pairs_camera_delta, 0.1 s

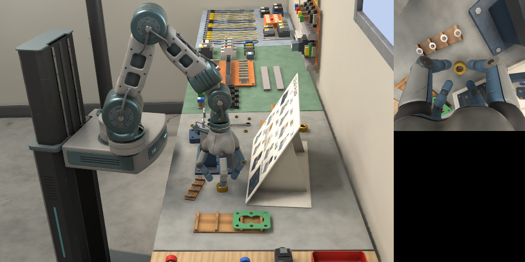R 77 137 1652, 5 90 44, 100 -8 4, 54, tips 0 -37 157, 36 0 157, 0 37 157, -36 0 158. Base. Camera 1713, -5 -90 -44

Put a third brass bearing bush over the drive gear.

position x=+1 y=+11 z=+6 rotation rx=+0.2 ry=+0.3 rz=+0.0 grip=+1 thumb thumb_x=+0 thumb_y=+0 thumb_z=+0 index index_x=-1 index_y=+0 index_z=+0 middle middle_x=+0 middle_y=+0 middle_z=+0 ring ring_x=+0 ring_y=+0 ring_z=+0 | base forward=+0 left=+0 turn_left=+0.0
